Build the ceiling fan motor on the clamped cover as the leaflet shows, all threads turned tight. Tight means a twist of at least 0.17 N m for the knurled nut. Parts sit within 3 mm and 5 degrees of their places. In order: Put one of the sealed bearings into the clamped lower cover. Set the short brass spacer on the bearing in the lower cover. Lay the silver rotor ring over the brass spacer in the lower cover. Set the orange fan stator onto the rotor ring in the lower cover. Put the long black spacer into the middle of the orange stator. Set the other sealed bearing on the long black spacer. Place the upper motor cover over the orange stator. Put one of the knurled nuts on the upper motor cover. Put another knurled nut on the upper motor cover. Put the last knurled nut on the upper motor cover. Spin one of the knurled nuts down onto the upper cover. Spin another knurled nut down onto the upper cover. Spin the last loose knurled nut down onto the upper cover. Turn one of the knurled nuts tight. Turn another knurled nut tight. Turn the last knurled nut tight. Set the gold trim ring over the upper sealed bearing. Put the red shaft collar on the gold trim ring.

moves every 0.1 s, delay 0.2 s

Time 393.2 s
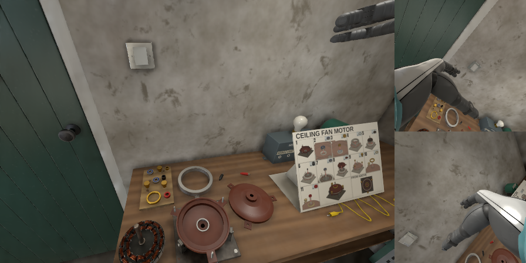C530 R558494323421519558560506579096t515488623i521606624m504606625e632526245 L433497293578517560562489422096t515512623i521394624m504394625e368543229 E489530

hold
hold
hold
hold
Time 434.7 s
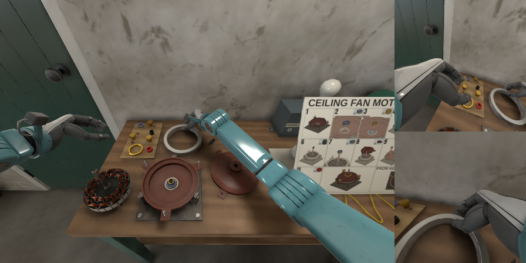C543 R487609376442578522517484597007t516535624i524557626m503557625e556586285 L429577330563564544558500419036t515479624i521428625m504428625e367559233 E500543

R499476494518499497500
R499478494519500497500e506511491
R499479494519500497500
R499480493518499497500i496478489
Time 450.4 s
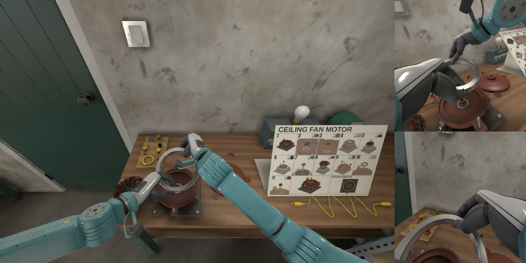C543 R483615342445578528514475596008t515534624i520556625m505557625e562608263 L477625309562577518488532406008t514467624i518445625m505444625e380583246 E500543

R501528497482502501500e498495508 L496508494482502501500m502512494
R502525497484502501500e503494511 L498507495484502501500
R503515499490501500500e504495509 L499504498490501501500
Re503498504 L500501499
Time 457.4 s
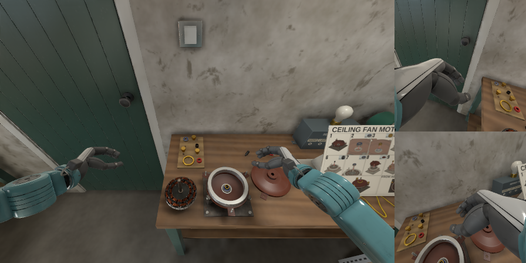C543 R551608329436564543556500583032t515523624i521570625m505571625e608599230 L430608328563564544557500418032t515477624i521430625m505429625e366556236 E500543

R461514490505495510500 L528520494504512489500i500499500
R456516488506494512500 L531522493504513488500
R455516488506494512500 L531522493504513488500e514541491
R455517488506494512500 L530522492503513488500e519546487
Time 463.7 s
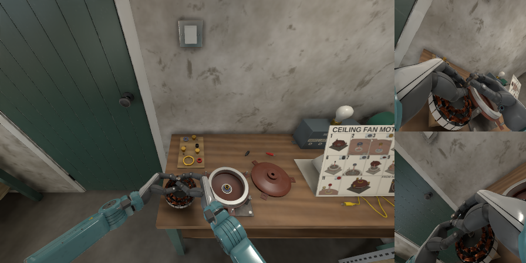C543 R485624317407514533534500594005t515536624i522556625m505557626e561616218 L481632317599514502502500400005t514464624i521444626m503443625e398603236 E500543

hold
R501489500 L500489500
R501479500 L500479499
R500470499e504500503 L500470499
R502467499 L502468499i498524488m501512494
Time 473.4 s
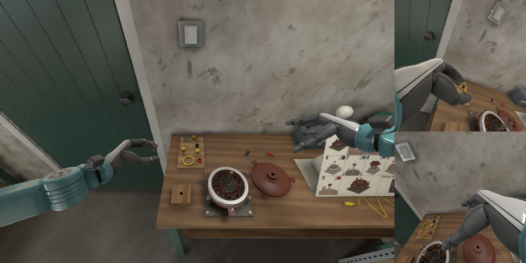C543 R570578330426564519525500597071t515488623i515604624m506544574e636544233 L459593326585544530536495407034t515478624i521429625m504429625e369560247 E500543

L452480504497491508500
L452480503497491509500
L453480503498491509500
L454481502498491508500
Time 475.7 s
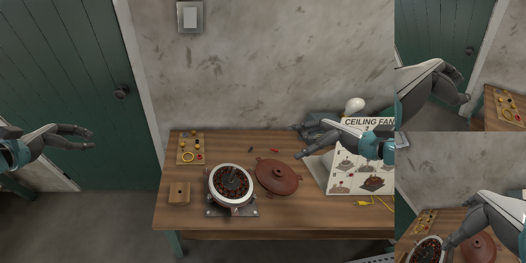C543 R570580325426565519525501597071t515488623i515604624m506544574e635555228 L419580323562564544558500419034t515478624i521429625m504429625e365534223 E500543

R500524500e497539499 L500524500e501518502
R500522501e496538500 L500522500e501517501
R500520500e496534500 L500520500e501515501
R500520500e496532500 L500520500e501515502
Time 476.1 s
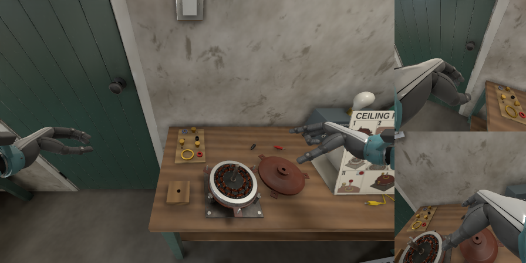C543 R570580321426565519525501597071t515488623i515604624m506544574e634558224 L419580320562564544558500419034t515478624i521429625m504429625e365531220 E500543

R500519500e497530500 L500519500499500500500e501514502
R500519500e497530501 L500519500e502514501
R500522500e496534501 L500522500e502516501
R500523500e495537501 L500525501e501519503
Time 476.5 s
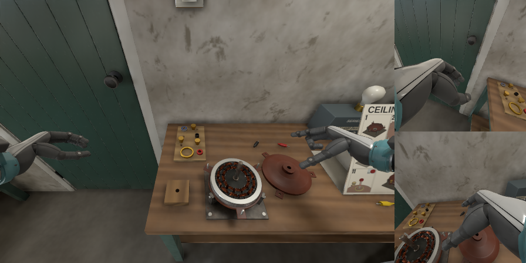C543 R570580317426565519525501597071t515488623i515604624m506544574e632565220 L419580316562565544558499419034t515478624i521429625m504429625e366530217 E500543

R500522500e494536501 L500527503499500500500e501520506
R500519500e495533501 L500528504498500500500e500520508
R499520500e494532501 L500529505497500500500e500520510
R500518500e494531501 L500527505497500500500e500519509
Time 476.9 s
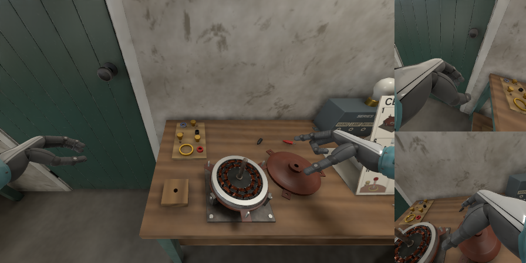C543 R570579313426565519525501597071t515488623i515604624m506544574e630568216 L419580312562565543558499419034t515478624i521429625m504429625e366527214 E500543

R500516499e495530501 L500525504497500500500e501517508
R500512499501500500500e496529503 L500520503e502514505
R500507500e496522502 L500513502499500500500
R500502499e497511501
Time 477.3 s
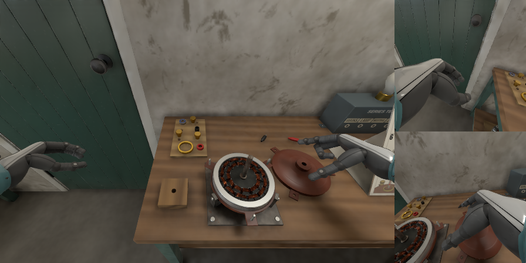C543 R570578308426565519525501597071t515488623i515604624m506544574e628574212 L419583309562567540558495419034t515478624i521429625m504429625e366526213 E500543

Re498502500
hold
hold
hold
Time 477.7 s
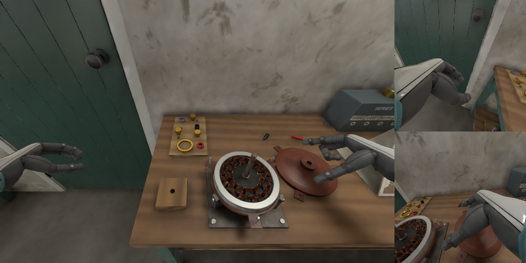C543 R570576306426564520525500597071t515488623i515604624m506544574e627574211 L419582308562567540558495419034t515478624i521429625m504429625e367524212 E500543

hold
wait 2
Re498504501
Re493514504
Re489522507
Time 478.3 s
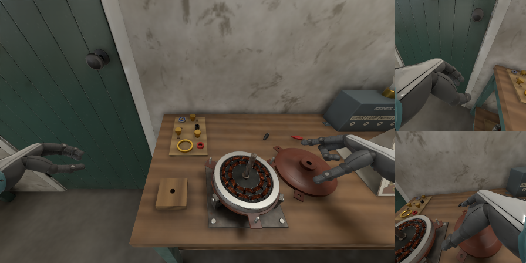C543 R570576306426564519525500597071t515488623i515604624m506544574e627575211 L419583308562567540558495419034t515478624i521429625m504429625e366525212 E500543

Re486525509
Rt500503501i500498501e485525510
R495498506500499499500t500511501i500493501e492514516
R486497515500496498500t500516501i500488501
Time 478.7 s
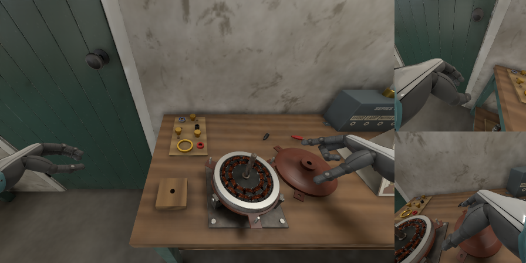C543 R570576306426564519525500597071t515488623i515604624m506544574e623582213 L419582308562567540558495419034t515478624i521429625m504429625e366525212 E500543

R477494522500494496500t500513500i500488500
R471493526500492496500t500511500i500489500 L500501500
R467492528500491495500t500512500i500489500e506483552
R465493531501491495500t500514500i500488500e493493559
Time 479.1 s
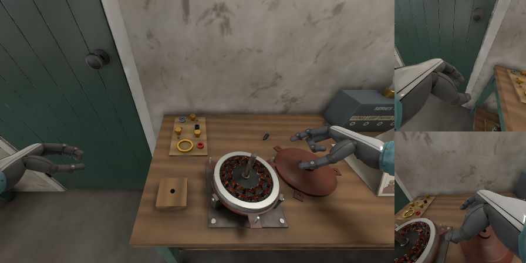C543 R562574314428568513517499599047t515505624i515589625m506544574e625579229 L419583308562567540558495419034t515478624i521429625m504429625e366525212 E500543

R463493534501491495500t500512500i500489500e482500562
R461495536501490494500t500510500i500488500e472502563
R458496537501489494500t500509500i500489500
R456498538501489494500t500508500i500494500
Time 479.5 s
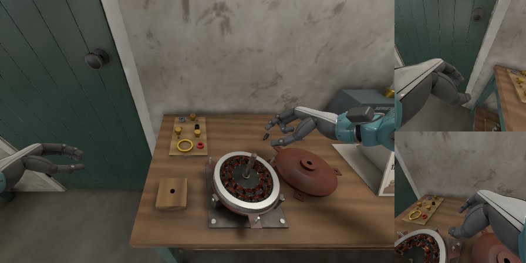C543 R549572325431573505506498600027t515518624i515576626m506544574e622577247 L419582308562567540558495419034t515478624i521429625m504429625e366525212 E500543

R456501538501489494500t500502500i500496500
R457506537501489494500
R458511536500489494500t500503499i500494499m500500499
R460517536500490494500t500502500i500499500m499500500
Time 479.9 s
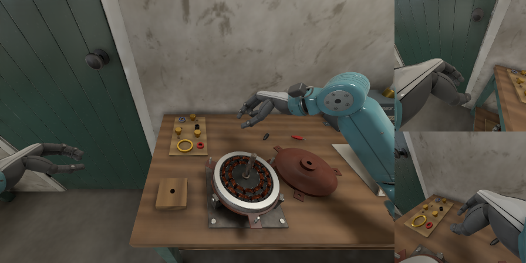C543 R531572340438579495489497599016t515525624i515568626m506544574e606577271 L419583308562567540558495419034t515478624i521429625m504429625e366525212 E500543

R461523534501491494500m500500501
R463527532501491495500m500500501
R465529530501491496500
R471526524501493496500
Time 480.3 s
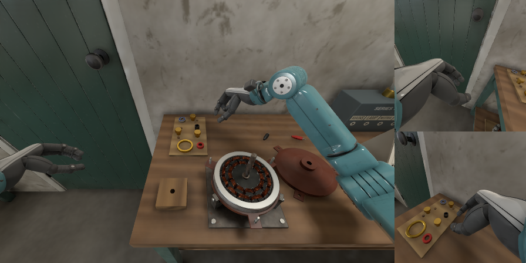C543 R513581356448584486473500596013t515527624i515566626m506544575e584573287 L419583308562567540558495419034t515478624i521429625m504429625e366525212 E500543

R478520518501495497500
R488511510
hold
hold
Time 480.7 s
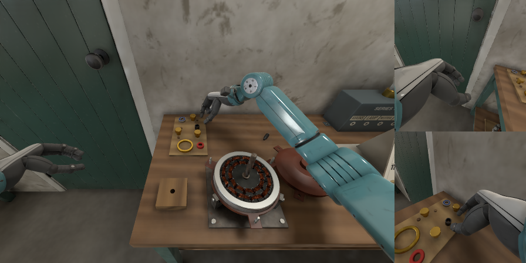C543 R504589364453587482465500594014t515526624i515566626m506544575e573570291 L420583308562567540558495419034t515478624i521429625m504429625e366525212 E500543

R500501500500500500500
hold
hold
R495504498
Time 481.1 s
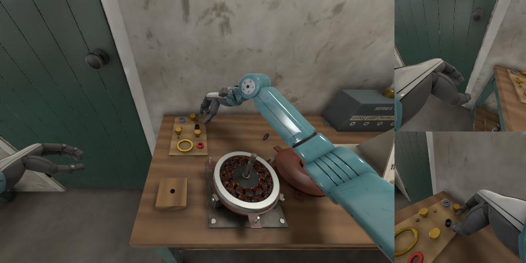C543 R504590364453587482465500594014t515526624i515566626m506544575e573570291 L419583308562567540558495419034t515478624i521429625m504429625e366525212 E500543

R491509497
R489514496
R490514497
R493513498
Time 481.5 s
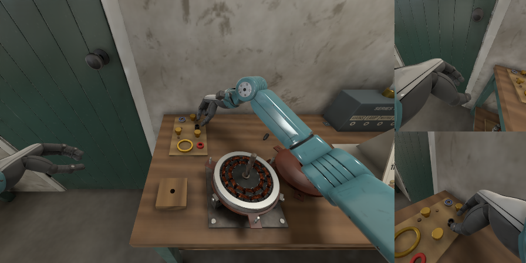C543 R501593363453587482465500594014t515526624i515566626m506544575e571572291 L419583308562567540558495419034t515478624i521429625m504429625e366525212 E500543

R497512499
hold
R500502500
hold
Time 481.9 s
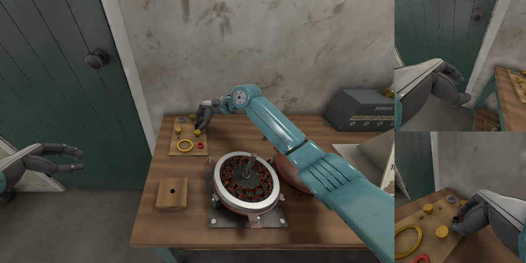C543 R499597362453587482465500594014t515526624i515566626m506544575e570574290 L419583308562567540558495419034t515478624i521429625m504429625e366525212 E500543

hold
Rt500505500i500494500
hold
Rt500505500i500493500
Rt500505500i501493500
Rt500503499i501495499m500500499
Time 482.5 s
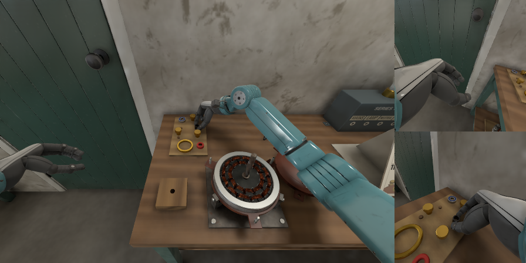C543 R499597362453587482465500594008t515530625i515562626m506544575e570574290 L419583308562567540558495419034t515478624i521429625m504429625e366525212 E500543

Rt500506498i501494497m500500497
hold
Rt501509498i501492498m500500497
Rm500500497
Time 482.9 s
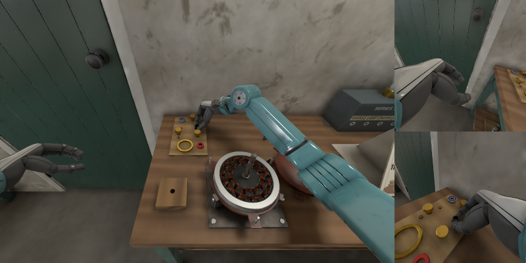C543 R499597362453587482465500594006t515530624i516560625m506544572e570574290 L419583308562567540558495419034t515478624i521429625m504429625e366525212 E500543

hold
Rm500500497
R500499500
R500490499t500507499i501493498m500500497
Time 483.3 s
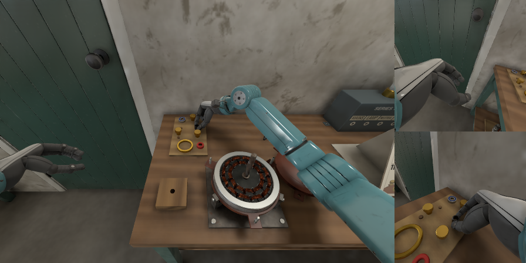C543 R499597362453587482465500594006t515531625i516560626m506544569e570574290 L419583308562567540558495419034t515478624i521429625m504429625e366525212 E500543

R501479498m500500499
R504466493
R507458486500499500500t501506498
R509452481500498500500i501494498m500500501
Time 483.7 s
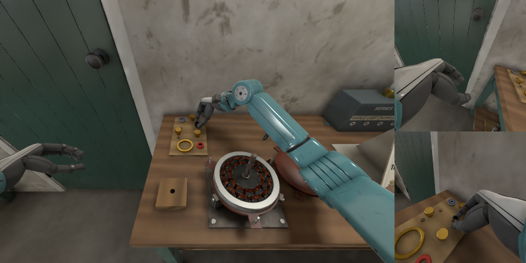C543 R500592361453587482465500594006t515531625i516560626m506544567e571573290 L419583308562567540558495419034t515478624i521429625m504429625e366525212 E500543

R510450478500498500500
R511450477500498500500e515480504
R511450477500498500500e514478504
R513453473499497500500
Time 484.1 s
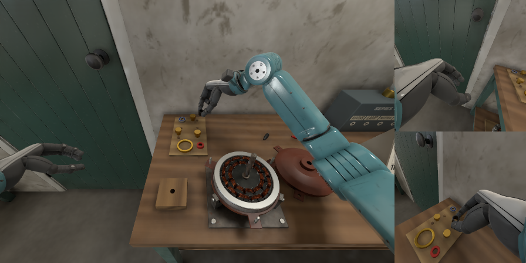C543 R504569352453587482463499593006t515531625i516560626m506544568e578566292 L419583308562567540558495419034t515478624i521429625m504429625e366525212 E500543

R515459468499497500500t500506499m500500501
R519470461500496500500
R522481456500496500500
R524492452499496500500
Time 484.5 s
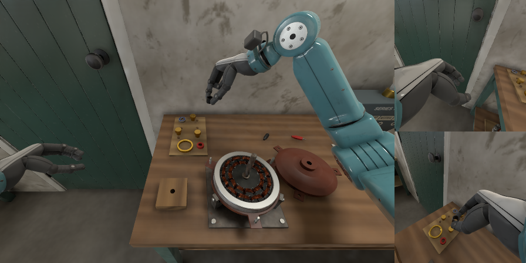C543 R511552339454587480459499591006t515530625i516560626m507544569e585560292 L419583308562567540558495419034t515478624i521429625m504429625e366525212 E500543

R524499450499495500500
R524505450499495500500
R524509451499495500500
R523511453499496500500
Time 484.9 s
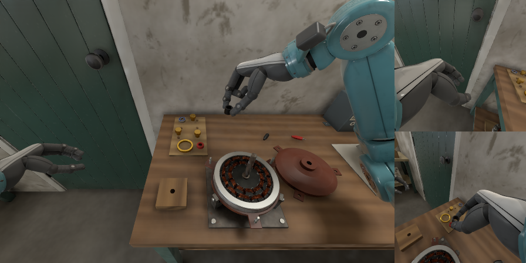C543 R521550318455587478454499589006t515530625i516560626m507544569e597564285 L419583308562567540558495419034t515478624i521429625m504429625e366525212 E500543

R521513457499496500500
R514516471
R507517486499498500500
R502511495
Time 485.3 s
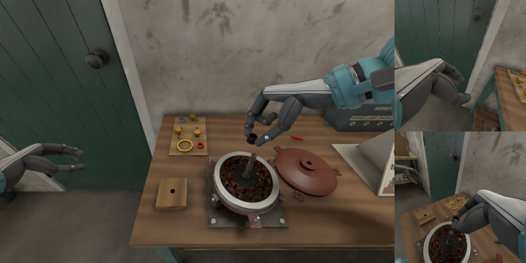C543 R530556301457587476450499587006t515530625i516560626m507544569e608569274 L419583308562567540558495419034t515478624i521429625m504429625e366525212 E500543

R500504499499499500500
hold
hold
hold
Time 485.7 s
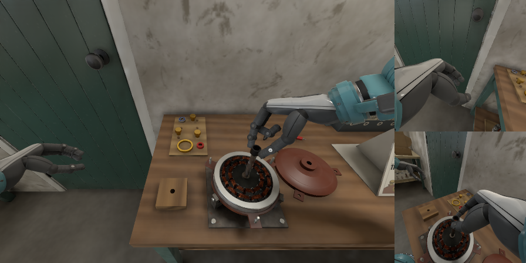C543 R530558300457587474449500586006t515530625i516560626m507544569e609571272 L419583308562567540558495419034t515478624i521429625m504429625e366525212 E500543

R501503500
R501506499
R501507499
R501507500
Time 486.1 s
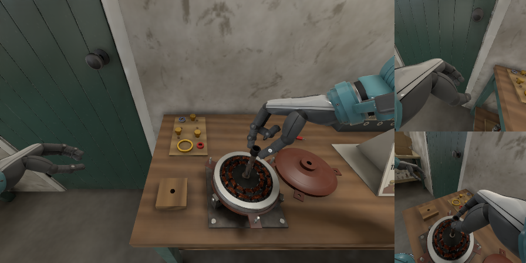C543 R530560300457586474449500586006t515530625i516560626m507544569e609572271 L419583308562567540558495419034t515478624i521429625m504429625e366525212 E500543

R500507501
R500506500
R500504500
hold
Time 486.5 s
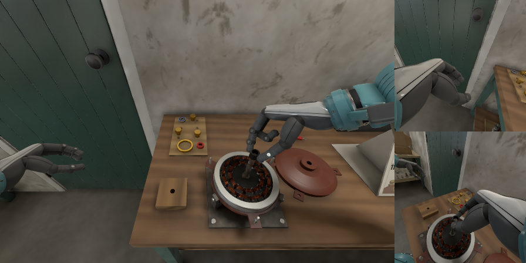C543 R530562300457586474449500586006t515530625i516560626m507544569e610573269 L419583308562567540558495419034t515478624i521429625m504429625e366525212 E500543

Rt502507499
hold
hold
hold
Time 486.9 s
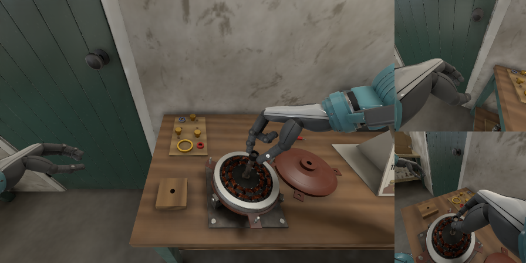C543 R530563300457586474449500586006t516531625i516560626m507544569e610573269 L419583308562567540558495419034t515478624i521429625m504429625e366525212 E500543

R500509500
R500518500
R500524499
R500525499
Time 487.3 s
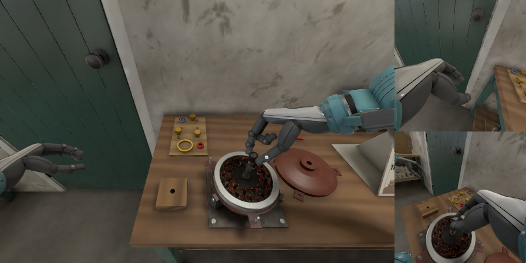C543 R530565300457586474449500586006t516531625i516560626m507544569e610574268 L419583308562567540558495419034t515478624i521429625m504429625e366525212 E500543

R500525500
R500524500t500506498
R500519500
R500513500
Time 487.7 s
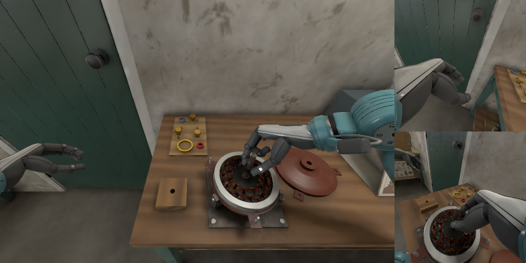C543 R531576300457586474449500586006t516531625i516560626m507544569e612580262 L419583308562567540558495419034t515478624i521429625m504429625e366525212 E500543

hold
R500502500
hold
hold
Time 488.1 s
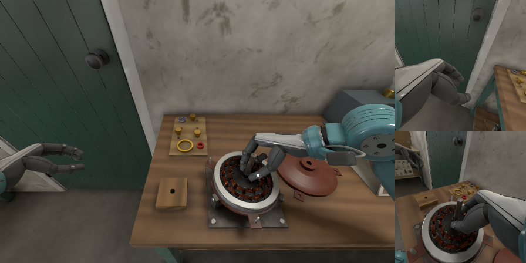C543 R531580300457586474449500586006t516531625i516560626m507544569e613582258 L419583308562567540558495419034t515478624i521429625m504429625e366525212 E500543

Lt500501501i500498501
Lt499508502i499490502m500508496
Lt500520502i497479502m501524477
Lt500526499i495471498m502525462
Lt501526497i496477497m501516461
Li498486497m501505473
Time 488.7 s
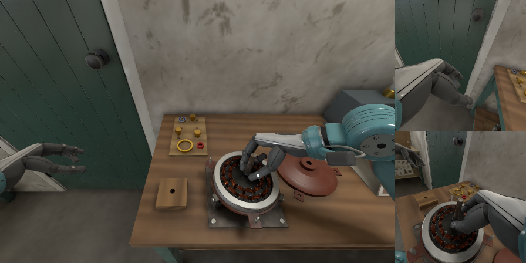C543 R531580300457586474449500586006t516531625i516560626m507544569e613582258 L419583308562567540558495419051t515496626i519408627m505451603e366525212 E500543

Li499495498
Lt500502499m500501494
hold
hold
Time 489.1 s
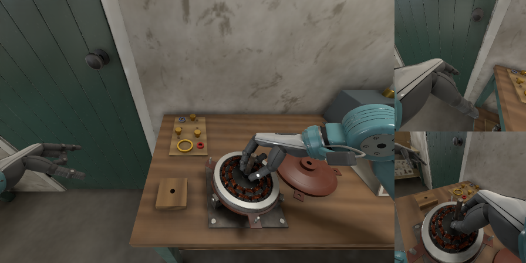C543 R531580300457586474449500586006t516531625i516560626m507544569e613582258 L419583308562567540558495419070t516512623i516397625m506456576e366525212 E500543

Rt499505499i500495499 L506501513t499494501i499501500
R500499500t499502500i500498500 L514501526499500501500t499488501i499506500
Rt500499500i501500500 L526501533499500503500t500485501i500510500
R501498501t501499500i500501500 L536500534499500504500t500486495
